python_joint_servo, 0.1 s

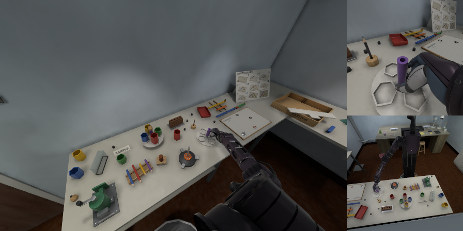R joints 0 45 5 60 48 -22 49, 454 -538 38, 52 27 -81, 46 -89 0, 27, tips 13 12 105, 13 66 106, 5 36 63, -9 34 55, -18 33 50. Torso joints 762. Base. Head -31 42. Camera 122 -46 710, 64 -38 -67, -51 -86 0
arm.servo_j([-0.003, 0.777, 0.088, 1.048, 0.843, -0.390, 0.856])
arm.gripper.move(0.027)
arm.move_thumb(0.013, 0.012, 0.105)
arm.move_index(0.013, 0.066, 0.106)
arm.move_middle(0.005, 0.036, 0.063)
arm.move_ring(-0.009, 0.034, 0.055)
arm.move_little(-0.018, 0.033, 0.050)
torso.move(0.762)
base.move(0.000, 0.000, 0.000)
head.move(-0.533, 0.734)

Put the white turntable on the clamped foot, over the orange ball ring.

arm.gripper.move(0.009)
arm.move_thumb(0.013, 0.025, 0.105)
arm.move_index(0.013, 0.053, 0.106)
